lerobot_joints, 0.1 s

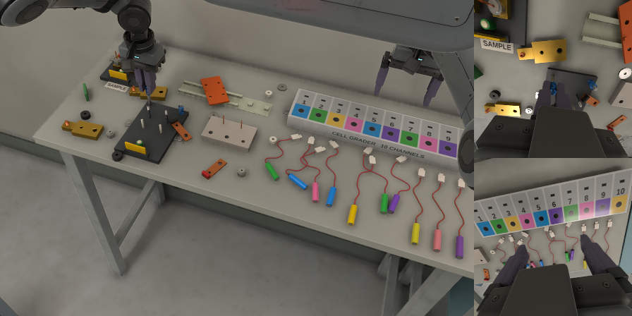R joints -9 2 -15 102 -4 -93 19, 367 -154 185, 0 0 -100, 0 -100 0, 94. L joints -10 41 -9 79 -56 -43 64, 295 439 78, 0 0 -100, -1 -100 0, 12. Torso joints 751. Base. Camera -435 -39 819, 61 20 -77, 33 -94 2
{"right_j1.pos": -8.8, "right_j2.pos": 2.1, "right_j3.pos": -14.5, "right_j4.pos": 102.3, "right_j5.pos": -4.0, "right_j6.pos": -93.2, "right_j7.pos": 18.7, "right_grip.pos": 100, "left_j1.pos": -9.8, "left_j2.pos": 40.8, "left_j3.pos": -9.3, "left_j4.pos": 78.7, "left_j5.pos": -55.9, "left_j6.pos": -43.0, "left_j7.pos": 64.1, "left_grip.pos": 13, "t1.pos": 751.1, "forward.pos": 0.0, "left.pos": 0.0, "turn_left.pos": 0.0}

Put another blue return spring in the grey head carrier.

{"right_j1.pos": -8.8, "right_j2.pos": 2.1, "right_j3.pos": -14.5, "right_j4.pos": 102.3, "right_j5.pos": -4.0, "right_j6.pos": -93.2, "right_j7.pos": 18.6, "right_grip.pos": 100, "left_j1.pos": -9.8, "left_j2.pos": 40.8, "left_j3.pos": -9.5, "left_j4.pos": 78.6, "left_j5.pos": -55.4, "left_j6.pos": -43.0, "left_j7.pos": 63.9, "left_grip.pos": 10, "t1.pos": 751.2, "forward.pos": 0.0, "left.pos": 0.2, "turn_left.pos": 0.0}
